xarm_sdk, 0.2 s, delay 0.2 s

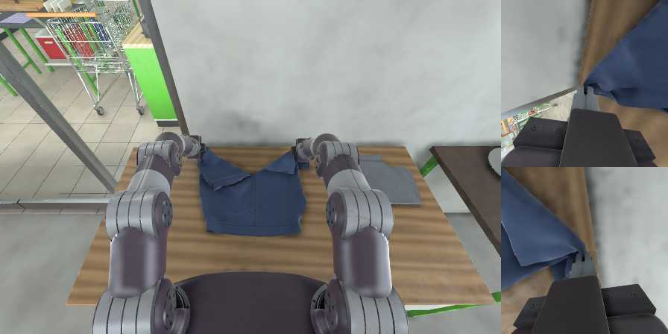R 713 -218 280, 64 -1 -77, 77 0 64, 4. L 722 230 291, 65 -1 -76, -76 0 -65, 5. Base. Head 0 52. Camera 21 -1 1046, 62 0 -79, 0 -100 0
right.set_servo_cartesian([713.1, -218.0, 280.2, 140.3, 0.2, 89.6])
right.set_gripper_position(33)
left.set_servo_cartesian([721.9, 229.9, 291.1, -139.7, -0.4, -90.6])
left.set_gripper_position(45)
base.move(0.0, 0.0, 0.0)
head.move(-0.1, 51.7)

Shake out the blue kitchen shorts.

right.set_servo_cartesian([712.6, -217.4, 281.5, 140.1, 0.2, 89.6])
right.set_gripper_position(0)
left.set_servo_cartesian([721.2, 230.3, 292.2, -139.5, -0.4, -90.6])
left.set_gripper_position(39)
base.move(0.0, 0.1, 0.0)
